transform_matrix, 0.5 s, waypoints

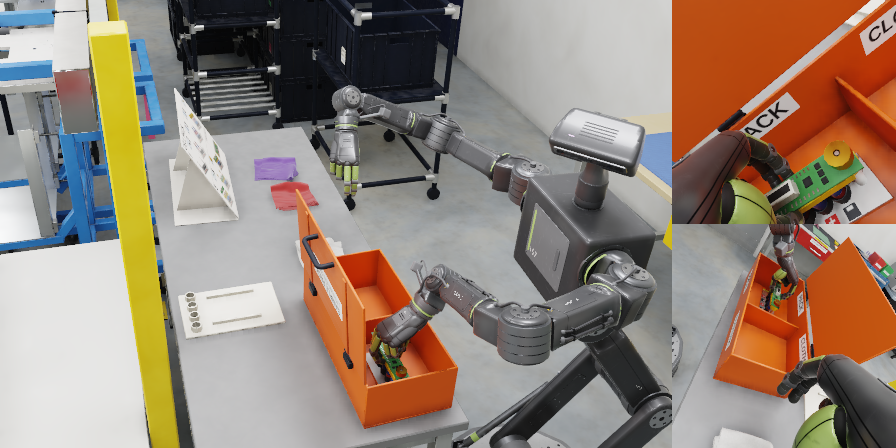R 453 -427 250, 0 -1 -100, 24 97 -1, 62, tips 15 9 125, 24 85 125, 6 85 125, -10 40 66, -21 39 60. L 474 55 83, -1 -1 -100, -100 -9 1, 26, tips 15 -29 124, 23 -70 126, 5 -70 125, -10 -43 56, -22 -42 51. Base. Camera 922 1227 1257, -21 -81 -55, -97 23 3
right matrix: -0.971 0.241 -0.003 0.453 0.241 0.971 -0.006 -0.427 0.001 -0.007 -1.000 0.250; gripper: 0.062; thumb: 0.015 0.009 0.125; index: 0.024 0.085 0.125; middle: 0.006 0.085 0.125; ring: -0.010 0.040 0.066; little: -0.021 0.039 0.060
left matrix: 0.085 -0.996 -0.010 0.474 -0.996 -0.085 -0.006 0.055 0.005 0.011 -1.000 0.083; gripper: 0.026; thumb: 0.015 -0.029 0.124; index: 0.023 -0.070 0.126; middle: 0.005 -0.070 0.125; ring: -0.010 -0.043 0.056; little: -0.022 -0.042 0.051
base: 0.000 0.000 0.000

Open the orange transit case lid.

right matrix: -0.968 0.250 -0.002 0.453 0.250 0.968 -0.007 -0.427 0.000 -0.008 -1.000 0.250; thumb: 0.015 0.008 0.125; index: 0.024 0.086 0.125; little: -0.022 0.039 0.059
left matrix: 0.078 -0.997 -0.007 0.474 -0.997 -0.078 -0.007 0.055 0.006 0.007 -1.000 0.081; gripper: 0.032; thumb: 0.015 -0.025 0.124; index: 0.024 -0.073 0.126; middle: 0.006 -0.073 0.125; ring: -0.011 -0.043 0.056
